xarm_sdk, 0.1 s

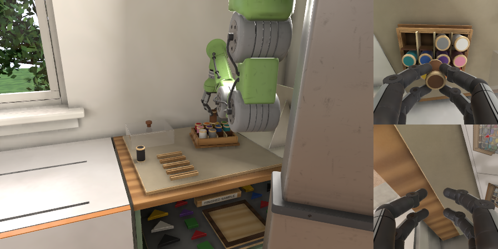R 709 -52 81, 22 20 -96, -27 95 14, 24, tips 18 -20 147, 18 20 147, -18 20 147, -18 -20 147. L 518 370 151, 10 4 -99, -44 90 -1, 10, tips 19 13 148, 18 -14 148, -18 -14 146, -18 13 146. Base. Camera -550 173 494, 90 27 -35, 29 -96 1
right.set_servo_cartesian([708.6, -51.9, 81.3, 171.8, 15.0, -166.5])
right.set_gripper_position(158)
right.move_thumb(18.4, -19.8, 146.7)
right.move_index(18.4, 19.7, 146.5)
right.move_middle(-18.4, 19.7, 146.5)
right.move_ring(-18.4, -19.7, 146.5)
left.set_servo_cartesian([518.5, 369.9, 150.9, -179.7, 6.4, -153.9])
left.set_gripper_position(69)
left.move_thumb(18.9, 12.5, 147.6)
left.move_index(18.4, -13.8, 147.6)
left.move_middle(-18.4, -13.6, 146.1)
left.move_ring(-18.4, 13.4, 146.4)
base.move(0.0, 0.0, 0.0)

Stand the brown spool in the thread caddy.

right.set_servo_cartesian([708.6, -52.1, 81.5, 171.9, 15.1, -166.5])
right.move_thumb(18.4, -20.3, 146.1)
right.move_index(18.4, 20.0, 146.6)
right.move_middle(-18.4, 20.0, 146.6)
right.move_ring(-18.4, -20.0, 146.6)
left.set_servo_cartesian([496.5, 337.6, 146.6, -179.8, 5.4, -153.8])
left.set_gripper_position(0)
left.move_thumb(18.8, 8.2, 145.7)
left.move_index(18.4, -7.2, 145.2)
left.move_middle(-18.4, -10.3, 145.2)
left.move_ring(-18.4, 10.4, 145.1)
base.move(-0.1, 0.1, 0.0)
